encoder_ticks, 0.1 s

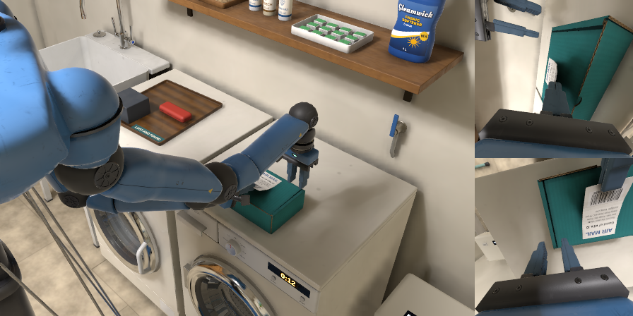R joints -5 46 57 0 -102 -1, 686 -164 983, 2 0 -100, -10 100 0, 30. L joints -45 12 85 -55 -59 154, 586 -67 955, 90 10 -43, -42 -5 -90, 0. Torso joints 732. Base. Camera -145 -848 1887, 52 59 -61, 76 -66 1
1992,2572,2698,2047,886,2041,30,1538,2182,3017,1422,1375,3802,0,732,0,0,2048

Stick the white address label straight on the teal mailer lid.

1992,2571,2699,2047,885,2041,30,1538,2181,3020,1429,1373,3800,0,732,0,0,2048
